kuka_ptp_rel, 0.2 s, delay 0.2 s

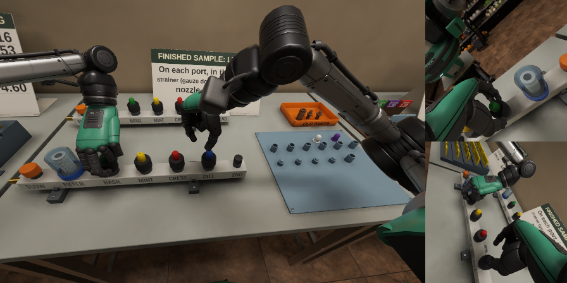R joints 71 54 -42 137 73 -90 38, 393 -97 167, 0 0 -100, 82 57 0, 13, tips 15 27 125, 15 67 125, 7 43 74, -10 40 66, -22 39 60. L joints 110 23 -105 76 125 -112 -141, 464 115 84, 1 0 -100, 97 -25 1, 32, tips 16 -22 124, 25 -69 125, 7 -70 125, -10 -43 56, -22 -42 51. Torso joints 220. Base. Head -19 36. Camera 150 -28 408, 67 -26 -69, -32 -95 5

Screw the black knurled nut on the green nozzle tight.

R: PTP_REL {A1 0.04, A2 -0.03, A3 0.01, A4 0.03, A5 0.01, A6 -0.05, A7 0.04}
L: PTP_REL {A1 -0.06, A2 3.40, A3 0.15, A4 0.96, A5 4.28, A6 5.26, A7 11.41}
L: GRIP(40.3)
L: SET_thumb({thumb_x -0.2, thumb_y 4.8, thumb_z 0.5})
L: SET_index({index_x 0.1, index_y -4.4, index_z -0.3})
L: SET_middle({middle_x 0.1, middle_y -4.1, middle_z 0.0})
L: SET_ring({ring_x 0.1, ring_y 1.1, ring_z 1.5})
